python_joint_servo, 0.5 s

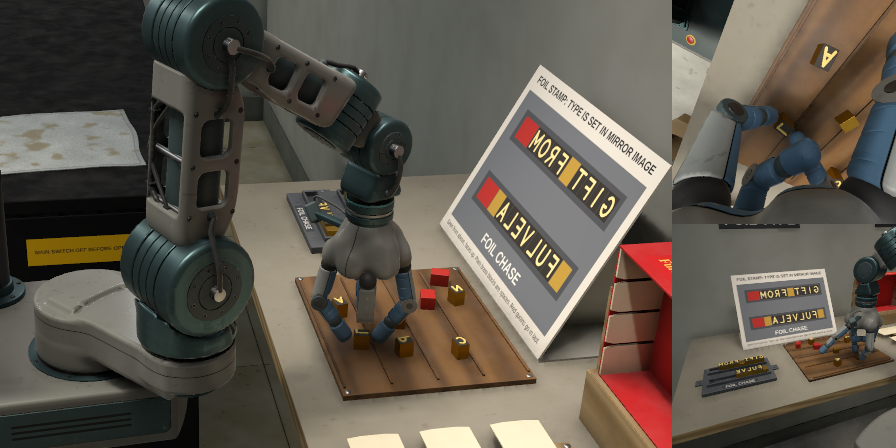R joints 55 -77 -3 134 0 48 38, 398 -37 26, 0 0 -100, 96 -27 0, 26, tips 0 -23 157, 125 0 136, 0 22 157, 24 0 98. Torso joints 533. Base. Camera -18 -1222 758, 27 87 -42, 96 -28 5
arm.servo_j([0.957, -1.346, -0.053, 2.346, 0.003, 0.846, 0.656])
arm.gripper.move(0.026)
arm.move_thumb(0.000, -0.023, 0.157)
arm.move_index(0.125, 0.000, 0.136)
arm.move_middle(0.000, 0.022, 0.157)
arm.move_ring(0.024, 0.000, 0.098)
torso.move(0.533)
base.move(0.000, 0.000, 0.000)

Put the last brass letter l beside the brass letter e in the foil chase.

arm.servo_j([0.957, -1.346, -0.054, 2.346, 0.002, 0.846, 0.656])
arm.gripper.move(0.002)
arm.move_thumb(0.000, -0.018, 0.157)
arm.move_index(0.126, 0.000, 0.135)
arm.move_middle(0.000, 0.014, 0.157)
arm.move_ring(0.023, 0.000, 0.098)
